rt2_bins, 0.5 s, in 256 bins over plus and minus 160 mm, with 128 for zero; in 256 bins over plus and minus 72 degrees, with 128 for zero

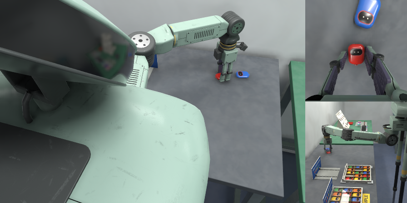R 827 -188 22, 0 0 -100, -85 -52 0, 44. Base. Camera 28 -192 736, 60 27 -75, 31 -95 -9

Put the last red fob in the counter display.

0 128 128 138 128 128 128 184 128 128 128
